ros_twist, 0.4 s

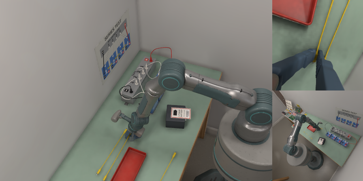R 620 219 11, 37 5 -93, 92 13 38, 8. Camera -12 893 1447, 41 -52 -75, -83 -56 -7

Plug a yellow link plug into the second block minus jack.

twist: {linear: {x: 0.003, y: 0.003, z: 0.074}, angular: {x: 0.00, y: 0.01, z: 0.00}}
gripper: {position: 0.006}
